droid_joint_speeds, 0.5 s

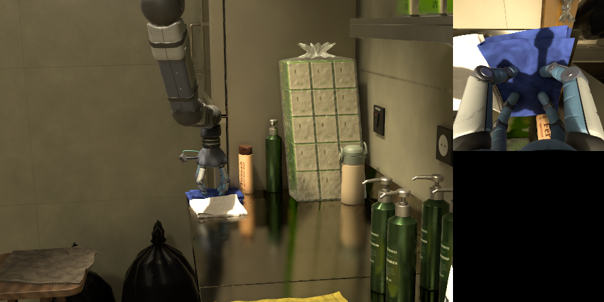R joints -1 26 60 -2 -86 28, 445 9 824, 0 0 -100, 90 -43 0, 57, tips 0 -36 147, 36 0 147, 0 37 146, -37 0 146. Torso joints 489. Base. Camera -1540 -535 1369, 95 24 -20, 24 -97 -3

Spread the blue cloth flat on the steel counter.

[0.00, 0.00, -0.02, 0.00, 0.02, 0.00, 0.72, 0.000, 0.018, 0.000, -0.013, 0.000, 0.000, 0.000, -0.010, 0.000, 0.010, 0.000, 0.000, 0.000, 0.000, 0.000, 0.000]
